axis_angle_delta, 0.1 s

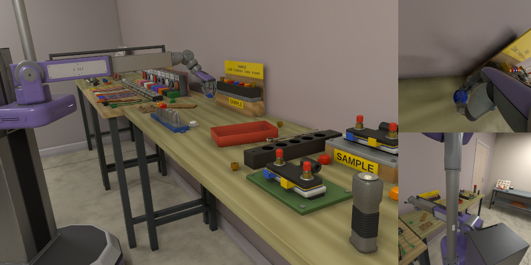R 786 445 51, 0 0 -100, 96 -26 0, 23, tips 15 29 121, 24 66 123, 7 67 123, -8 29 70, -16 30 60. Base. Camera 1025 -1361 387, -17 94 -29, 99 15 -8

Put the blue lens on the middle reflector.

position: -1.9 -5.1 1.1; rotation: -0.01 0.01 1.00 6.0; gripper: 0.8; thumb: 0.2 2.0 -0.7; index: -0.2 -1.1 -0.3; middle: -0.1 -1.0 -0.4; ring: 0.0 -0.1 -0.4; little: 0.0 0.0 -0.2
base: 0.0 0.0 0.0
